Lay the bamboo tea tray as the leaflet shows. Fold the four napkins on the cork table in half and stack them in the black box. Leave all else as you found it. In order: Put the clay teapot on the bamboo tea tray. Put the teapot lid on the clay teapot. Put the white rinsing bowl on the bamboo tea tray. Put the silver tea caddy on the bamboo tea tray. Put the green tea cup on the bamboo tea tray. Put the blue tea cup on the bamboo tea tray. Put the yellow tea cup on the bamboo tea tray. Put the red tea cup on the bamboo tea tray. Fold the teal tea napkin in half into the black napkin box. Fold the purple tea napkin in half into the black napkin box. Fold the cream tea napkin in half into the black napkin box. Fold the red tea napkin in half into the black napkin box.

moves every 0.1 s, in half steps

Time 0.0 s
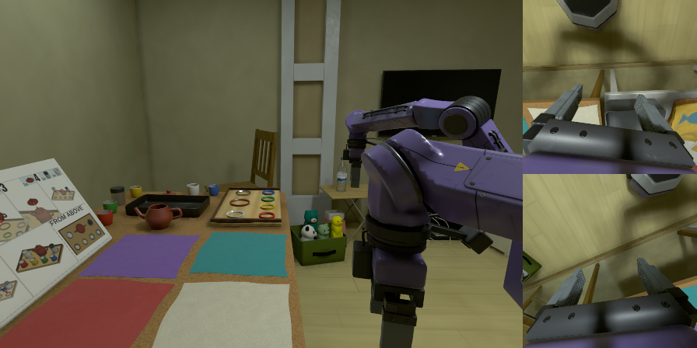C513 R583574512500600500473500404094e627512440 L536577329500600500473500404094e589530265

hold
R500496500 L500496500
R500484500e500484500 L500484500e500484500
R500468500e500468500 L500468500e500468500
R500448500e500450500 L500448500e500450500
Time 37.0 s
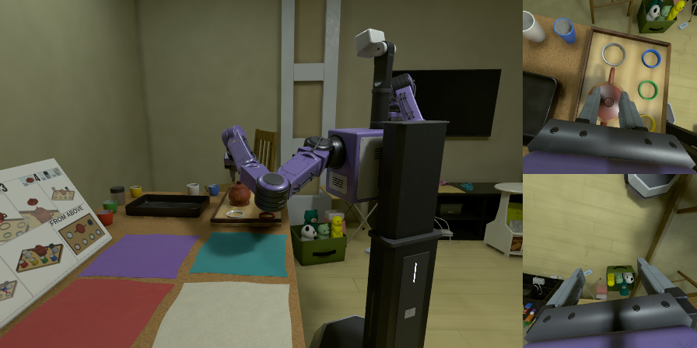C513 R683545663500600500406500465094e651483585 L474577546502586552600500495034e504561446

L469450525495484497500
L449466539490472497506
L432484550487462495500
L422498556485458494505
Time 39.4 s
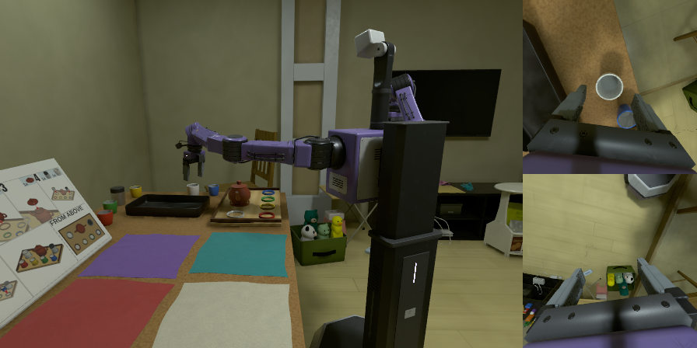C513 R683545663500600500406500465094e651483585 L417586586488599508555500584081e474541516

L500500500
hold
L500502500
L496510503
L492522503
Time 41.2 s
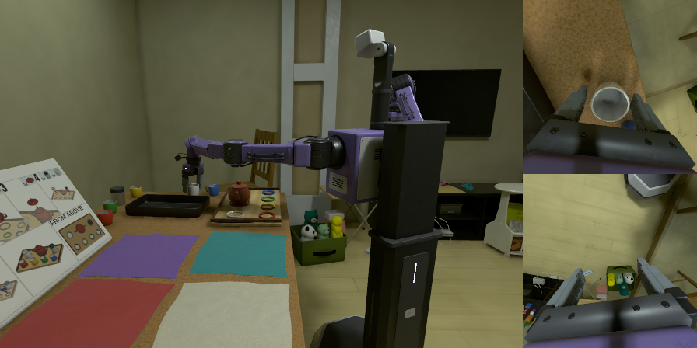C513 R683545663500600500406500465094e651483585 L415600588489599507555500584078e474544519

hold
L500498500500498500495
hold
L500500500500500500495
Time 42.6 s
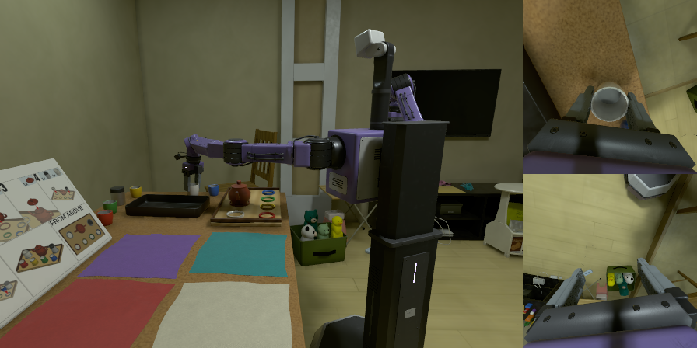C513 R683545663500600500406500465094e651483585 L415598588489599507554500584057e474544519

L501434498
L504420493500498500500
L507414481500496500500
L516422456500490500500e492486449
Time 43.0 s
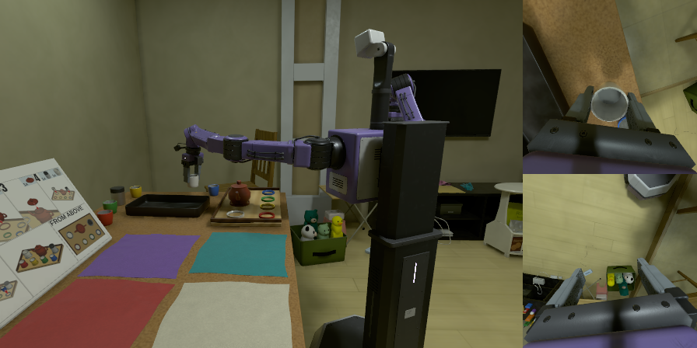C513 R683545663500600500406500465094e651483585 L415587586488599507553500585057e474540518

L524438427500482500500
L533460400500476500500
L540478383501472498500
L545492373501470498500
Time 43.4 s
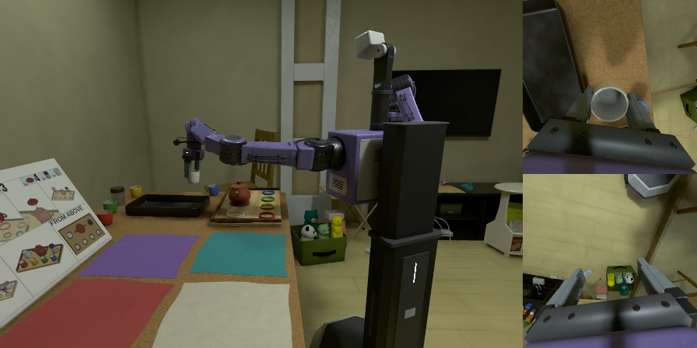C513 R683545663500600500406500465094e652484585 L420580572487599506543500590057e473540503

L547500369501468498500
L548502367499466497500e527522368
L548502367499466497500e533522373
L548502367499466497500e541520380
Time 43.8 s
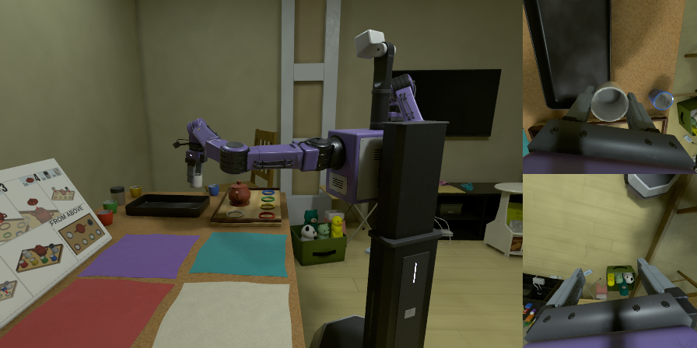C513 R683545663500600500406500465094e652483585 L427580552486599505527499596057e476544482

L548502367498468499500e549518383
L548502367498468499500e557518390
L550502368498466499500e563516395
L557502376498464499500e568514402
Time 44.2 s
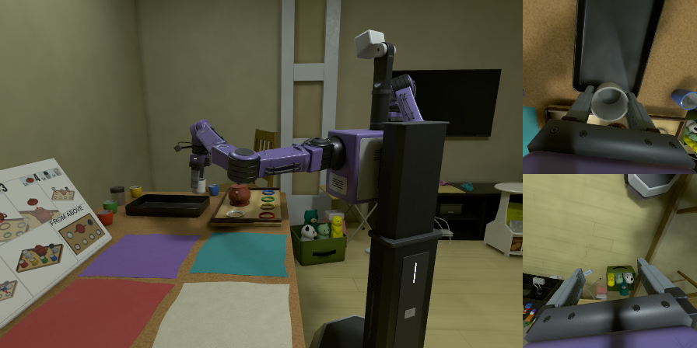C513 R683545663500600500406500465094e651484585 L434580533486599502510499599057e484547465

L563502386498460499500
L570504403499460497500
L574504421499460497500
L577504438501460498500
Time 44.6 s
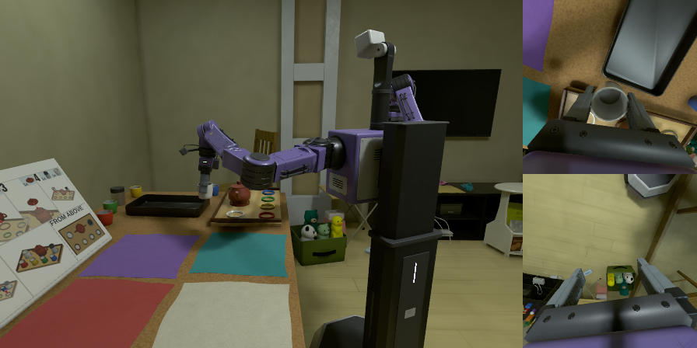C513 R683545662500600500406500465094e651483585 L444581518486599499489499599057e495548451

L576504453500460500500
L576506465500462500500
L575506473498464499500
L574506477499464497500
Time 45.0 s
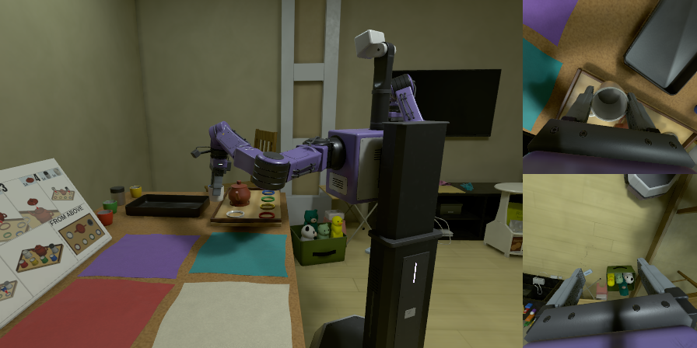C513 R683545663500600500406500465094e651483585 L455582512486599496470499595057e503546444

L573504481499464497500
L572506483499466497500
L567504483500468500500
L556504486500472500500
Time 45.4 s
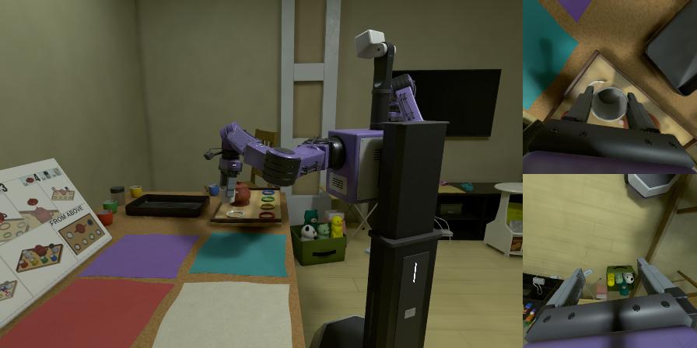C513 R683545663500600500406500465094e651483585 L466583510487599494453499588057e510543440

L542502488500480500500
L526502493
L513502497501494498500
hold
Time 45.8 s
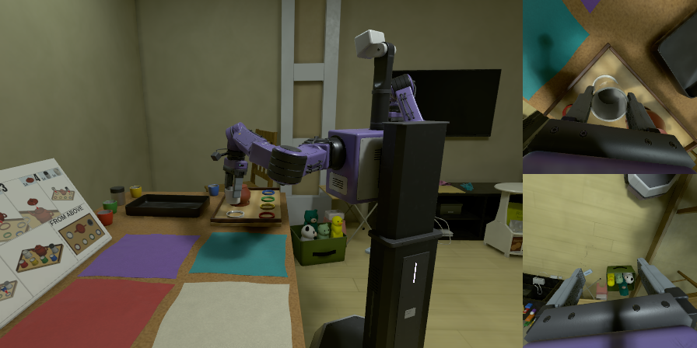C513 R683545663500600500406500465094e651483585 L470583509488599493447499585057e514541438

hold
hold
L504510497
L506522496498500499500
L510536494
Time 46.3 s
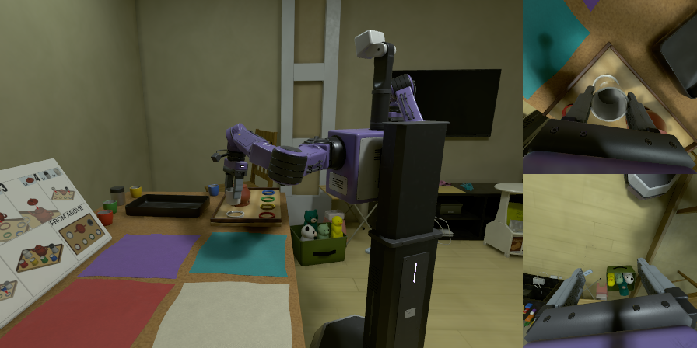C513 R683545663500600500406500465094e651483585 L470584508488599493447499585057e514542438

L510544494
L510544494
L508538497
L505532498
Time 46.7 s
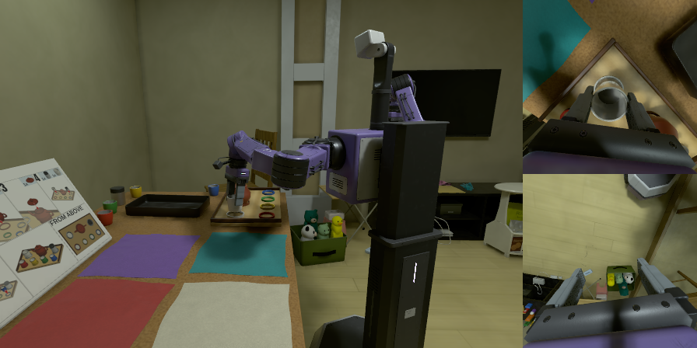C513 R683545663500600500406500465094e651483585 L472591507489599493447500585057e516544437

L503526499
L500522500e503516499
Re499498502 L500518500e500516500
hold
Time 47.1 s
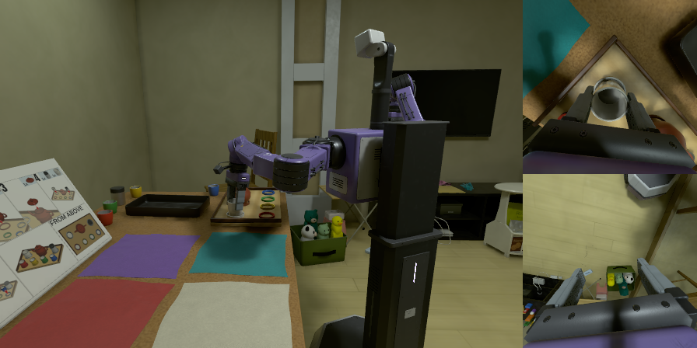C513 R683545663500600500406500465094e651483585 L472595507489599493447500585057e516546437

L500508500
hold
hold
hold
hold
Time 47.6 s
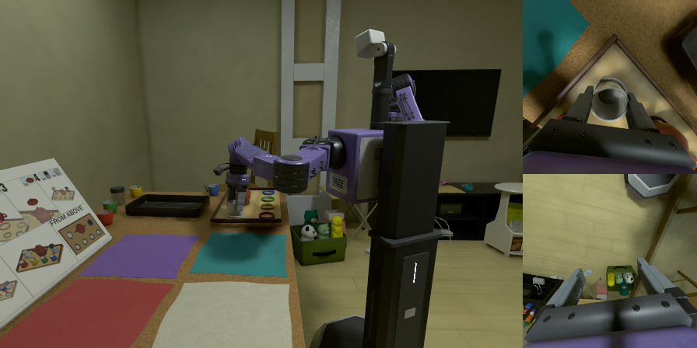C513 R683545663500600500406500465094e651483585 L472595507489599492447500585057e516547437

L500502500500498500517
hold
hold
hold
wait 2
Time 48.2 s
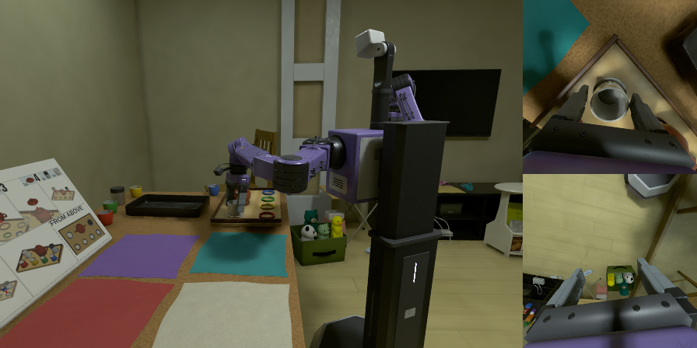C513 R683545663500600500406500465094e651483585 L472596507489599492446500584074e516547437

L500486500
L500472500
L500450500499502502500
L498434499499502502503
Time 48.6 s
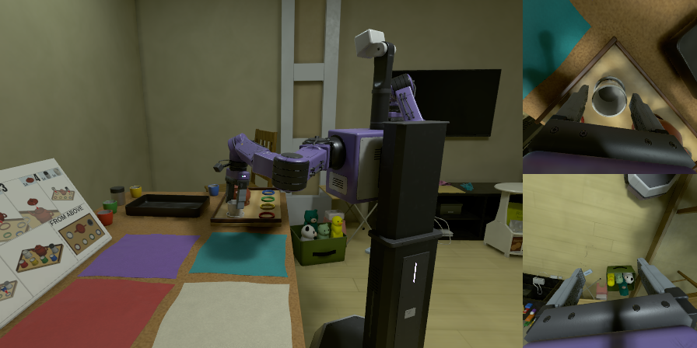C513 R683545663500600500406500465094e651483585 L472591507488599492447500585076e516546437

L487422500498504504500
L466418501497508505500
L432430501497514510500
L399446504494520515500
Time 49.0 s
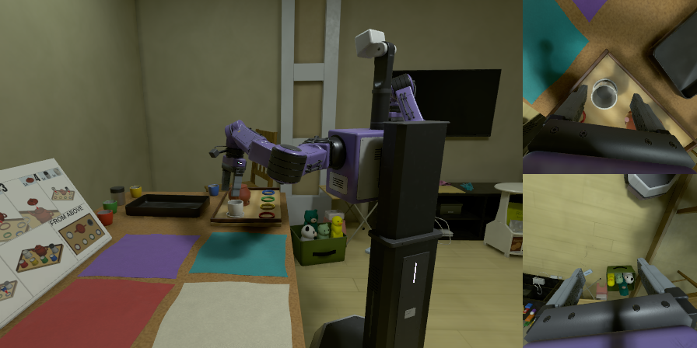C513 R683545663500600500406500465094e651483585 L466580507485598492450500587077e513541438

L375462503493524519500
L360472505492526520500
L356476505491526522500
L355478507492526525503e439542545
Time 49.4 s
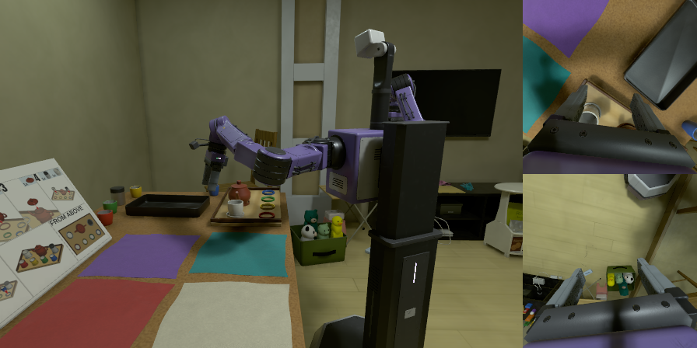C513 R683545663500600500406500465094e651483585 L446575508474596491463499593077e504543444

L354482508491526527500e443542545
L352486512492526529500
L352490516491526531500
L352494521493526532500
